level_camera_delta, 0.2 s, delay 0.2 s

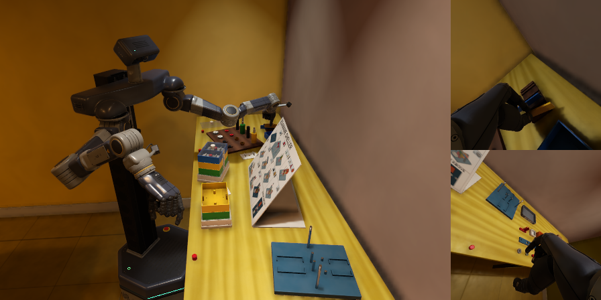R -179 552 652, -8 97 -23, 95 1 -32, 39, tips 15 9 124, 15 84 125, 6 43 74, -10 40 66, -22 39 60. L 277 730 1760, 0 100 8, 0 8 -100, 0, tips 15 -39 125, 17 -53 126, 6 -44 67, -10 -40 59, -22 -40 54. Base. Camera 795, -1 46 89, 100 2 0

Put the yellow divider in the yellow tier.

R499501499500500500499t500499500i500499500m500500500r500500500l500500500 L472445432500529500501t501491498i500508498m500499498r500498498l500499498
